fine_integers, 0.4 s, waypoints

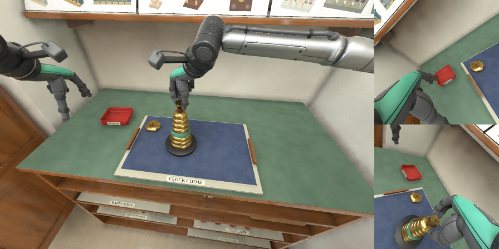R 555 -5 219, -1 0 -100, 91 41 -1, 31, tips 15 24 125, 24 71 126, 6 71 125, -9 40 59, -22 40 53. L 537 301 234, 0 1 -100, -100 0 0, 96, tips 15 12 123, 24 -105 124, 6 -106 125, -10 -40 66, -21 -39 60. Base. Camera 162 -5 483, 74 -4 -68, -5 -100 1
55513,-514,21854,-16992,-26301,116,3130,1486,2441,12451,2390,7068,12575,560,7074,12506,-939,3987,5857,-2173,3959,5336,53687,30068,23410,-22132,22181,187,9600,1514,1230,12299,2385,-10539,12435,594,-10619,12530,-1014,-3978,6630,-2145,-3907,6003,0,0,0

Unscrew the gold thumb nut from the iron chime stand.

55591,-333,21858,-27174,-15738,62,1999,1487,2952,12451,2392,6346,12580,655,6451,12507,-1039,3987,6657,-2073,3859,5936,53739,30093,23367,-22136,22185,188,9600,1509,1202,12308,2349,-10555,12428,550,-10620,12530,-1028,-3975,6714,-2157,-3937,5968,4,5,3
